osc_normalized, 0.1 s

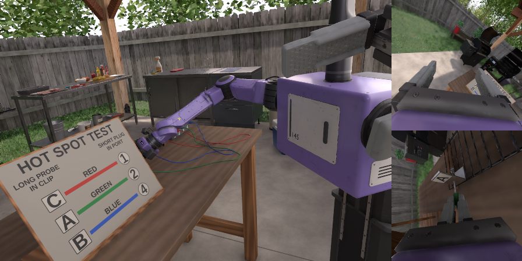R 618 -453 58, 80 -3 -59, -51 -54 -67, 12. L 449 428 472, 97 -12 -21, -3 -93 37, 94. Base. Camera 596 587 515, -24 -92 -32, -96 28 -9

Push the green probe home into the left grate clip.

[0.026, -0.025, 0.000, 0.000, 0.000, 0.000, 1.00, 0.000, 0.000, 0.000, 0.000, 0.000, 0.000, -1.00, 0.000, 0.000, 0.000]
